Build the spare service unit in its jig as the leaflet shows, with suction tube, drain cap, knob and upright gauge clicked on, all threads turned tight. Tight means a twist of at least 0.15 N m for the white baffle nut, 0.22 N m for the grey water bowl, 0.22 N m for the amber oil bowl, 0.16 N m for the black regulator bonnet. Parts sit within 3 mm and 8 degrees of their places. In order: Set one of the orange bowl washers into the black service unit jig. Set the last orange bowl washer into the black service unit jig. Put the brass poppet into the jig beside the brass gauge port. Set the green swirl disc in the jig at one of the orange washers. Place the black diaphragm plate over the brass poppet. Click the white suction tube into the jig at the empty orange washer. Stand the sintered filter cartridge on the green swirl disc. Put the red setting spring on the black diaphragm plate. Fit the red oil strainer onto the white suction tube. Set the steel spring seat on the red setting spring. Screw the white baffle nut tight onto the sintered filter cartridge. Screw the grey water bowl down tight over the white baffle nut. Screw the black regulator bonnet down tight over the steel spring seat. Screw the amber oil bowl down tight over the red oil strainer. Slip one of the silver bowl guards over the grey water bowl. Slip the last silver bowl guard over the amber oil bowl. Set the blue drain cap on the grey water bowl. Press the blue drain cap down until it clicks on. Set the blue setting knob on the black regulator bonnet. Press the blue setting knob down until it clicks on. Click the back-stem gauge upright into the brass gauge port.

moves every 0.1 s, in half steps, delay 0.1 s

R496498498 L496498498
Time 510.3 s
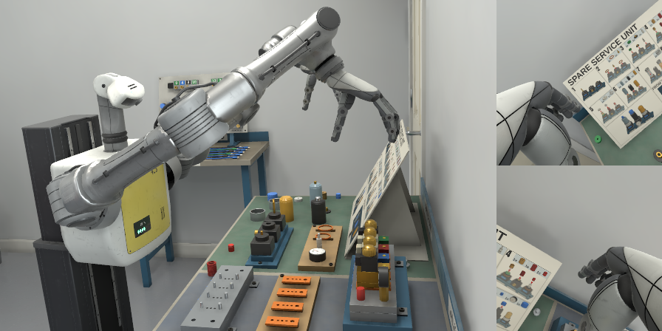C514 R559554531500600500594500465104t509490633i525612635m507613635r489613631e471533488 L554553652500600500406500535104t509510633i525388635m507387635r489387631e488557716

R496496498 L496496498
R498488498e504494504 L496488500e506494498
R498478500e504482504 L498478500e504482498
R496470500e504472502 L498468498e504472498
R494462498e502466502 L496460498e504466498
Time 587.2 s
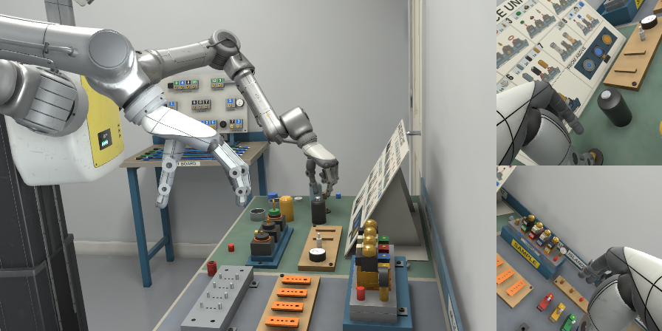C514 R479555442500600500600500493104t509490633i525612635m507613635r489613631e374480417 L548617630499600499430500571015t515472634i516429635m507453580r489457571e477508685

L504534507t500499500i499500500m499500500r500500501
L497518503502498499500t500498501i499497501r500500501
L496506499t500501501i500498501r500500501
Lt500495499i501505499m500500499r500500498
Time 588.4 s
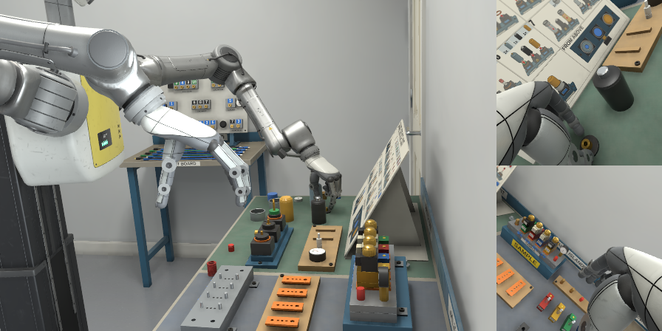C514 R478555442500600500600500493104t509490633i525612635m507613635r489613631e374480417 L549626630500600500428500570012t515469634i517430635m507453581r489457571e477518685

L498506501499500498500
hold
hold
hold
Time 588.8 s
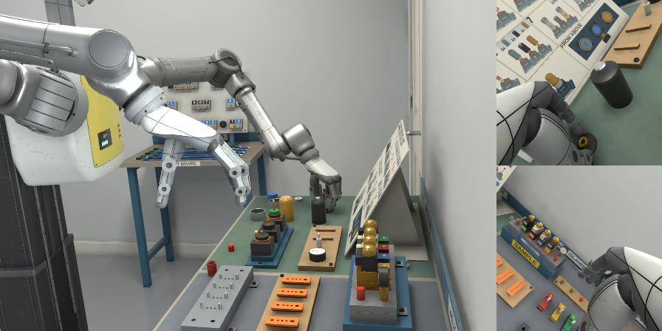C514 R478555442500600500600500493104t509490633i525612635m507613635r489613631e374480417 L549627630501600500428501570012t515469634i517430635m507453581r489457571e476520686

L498498499t501497500i500503500
Lt501495500i500504500
Li500505500
Lt500496500i500505500
Lt500496500i500505500
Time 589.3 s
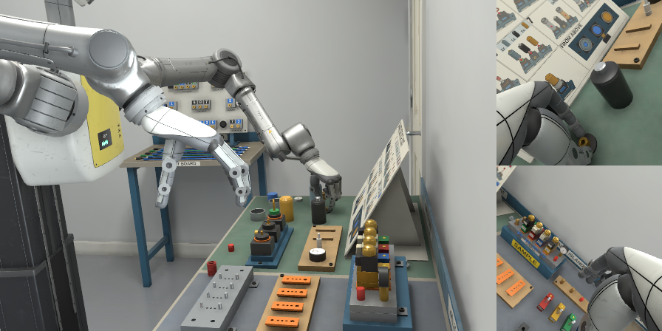C514 R478555442500600500600500493104t509490633i525612635m507613635r489613631e374480417 L549627630501600500428501570004t516464634i517435636m507453580r489457571e476520686

Lt501496500i501505500
Lt500498499i501504499
Lt500492497i501509496m500500497r500500498
Lt501487495i502513494r500500497
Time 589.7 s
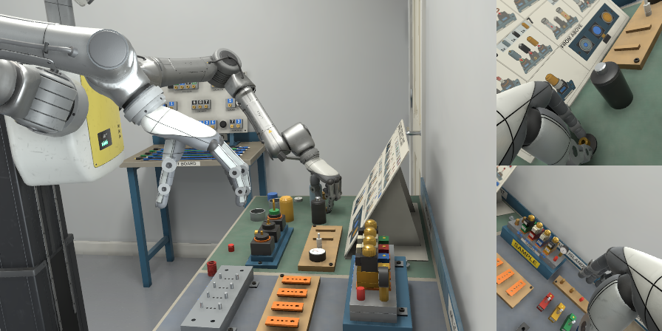C514 R478555442500600500600500493104t509490633i525612635m507613635r489613631e374480417 L549627630501600500428501570003t516464634i517437635m507453579r489457570e476520686

Lt501486496i502513495m500500496r500500497
L498488501t501486496m500500497r500500497
L496466499t501486496m500500497r500500497
L493442494500504500500t501486495m500500497r500500497
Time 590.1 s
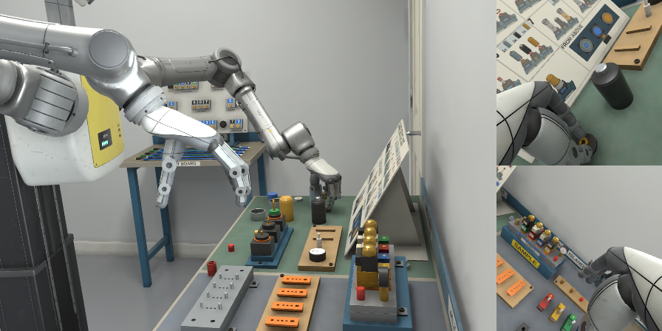C514 R479555442500600500600500493104t509490633i525612635m507613635r489613631e374480417 L549624630501600500428501570003t516464634i517437635m507453576r489457567e476517687

L486422484500510500500t501486495m500500497r500500497
L476414468499514502500t501486495m500500497r500499497
L462418452499518502500t501486496m500500497r500499497
L451430437500518500500t501486496m500500497
